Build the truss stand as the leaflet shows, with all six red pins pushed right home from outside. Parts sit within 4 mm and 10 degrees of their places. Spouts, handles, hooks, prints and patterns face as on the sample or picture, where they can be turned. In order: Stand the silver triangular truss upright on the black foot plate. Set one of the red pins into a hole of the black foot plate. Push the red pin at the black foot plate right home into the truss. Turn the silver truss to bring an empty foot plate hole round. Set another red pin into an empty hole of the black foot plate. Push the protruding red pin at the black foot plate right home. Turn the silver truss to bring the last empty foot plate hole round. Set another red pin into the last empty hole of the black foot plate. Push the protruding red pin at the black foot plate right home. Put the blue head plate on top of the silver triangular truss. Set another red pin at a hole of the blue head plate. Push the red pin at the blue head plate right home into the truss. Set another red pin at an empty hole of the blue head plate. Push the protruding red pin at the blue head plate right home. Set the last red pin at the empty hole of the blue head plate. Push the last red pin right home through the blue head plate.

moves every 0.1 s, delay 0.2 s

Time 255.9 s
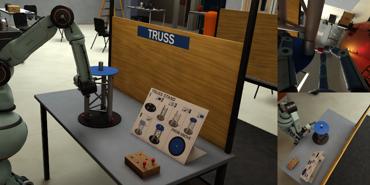C519 R423622650466506594408476469061t500408643i512503647m489504646e415536592

Ri498501500m502500500
R501501501500500499500
R504503501501499498500
R505503500501499497500
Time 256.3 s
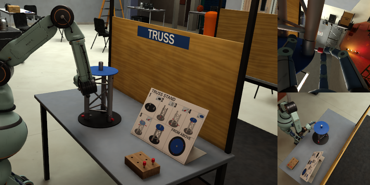C519 R423623651466506594408476469054t500415646i509505647m491505647e415536592

R504502500
hold
Ri500497499m503495497
Ri500495498m504492496
Ri500494498m505490495
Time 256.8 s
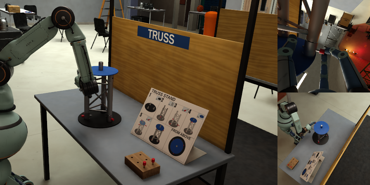C519 R424623651466506594408479468056t500415646i508507647m490507648e416538592

Ri500494498m506489495
Ri500494499m507490495
R502501500500500500500
R501501500t500514501i500502501m500501500
R500502500t500515501
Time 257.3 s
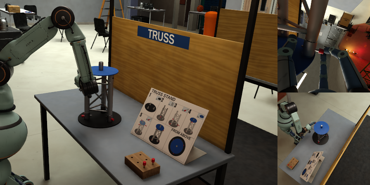C519 R424623651465506594408479467053t500415646i509503646m491504646e416537592

R500502499500499501500t500515500
Rt500513500
Rt500513500i501500500
Rt500508500i499499499m503499499
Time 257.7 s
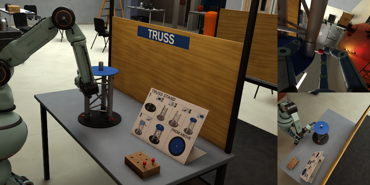C519 R424624650465506593408479466045t500432647i509505647m489506647e416538592

R500499500t500514500i490494494m512493493
R501499501499501502500t500527499i477486483m526485482
R502499502498502503500t500540495i466480469m536479467
R502499502498502503500t500543492i465478464m536476462
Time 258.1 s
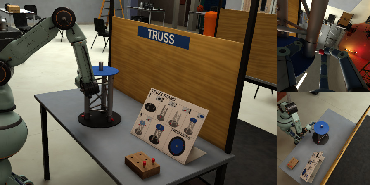C519 R424623651465506593408477467039t500437646i507505646m491507647e416538592

R503499502498502503500i465478464m534475463
R504499502498502504500i466480465m532476465
R503499502498502504500t500538493i466483466m533478465
R501498501499501503500m532479465
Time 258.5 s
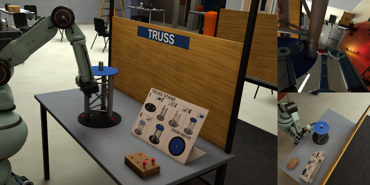C519 R425623652467507594408473470030t500443646i505501644m494504645e415537592

R501498501499501502500
R501499500i467484466m531479466
Rm530479466
hold
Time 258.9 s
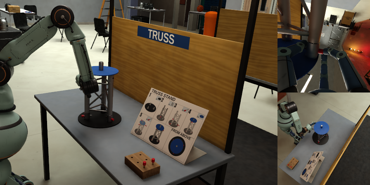C519 R426623652468508595409470472030t500444646i505502644m495505645e415537592

Ri467485466
Rm529479467
Rm528479467
Rt500521498i475489478m521484479
R501499500500500501500t500485500i508503503m492504503
Rt500482498i511505504m490505504
Rt500478496i512506505m489507505
Rt500485498i508504504m495504503
Rt500495501i498500500m502498500
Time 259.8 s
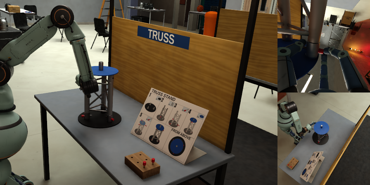C519 R426622652469508595409469472042t500435646i510504645m491507646e415536592

Rt500501503i493498498m506495498
Rt500504502
Ri495498499m504497499
Rt500502501
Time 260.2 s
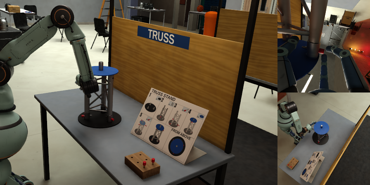C519 R426622652469507595409469472056t500422645i514507648m487508648e415536592

hold
hold
R500503498502497497500t500516500i495497500m505497500
R501505497503494494500
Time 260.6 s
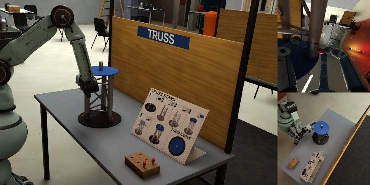C519 R426622652469507595409469472048t500425647i509505647m491506647e415536592

Rt500514499i495498499m501499499
R500502500501499499500t500509500i499499499
R500501500t500508500
R501500500t500505500i495497497m509496496
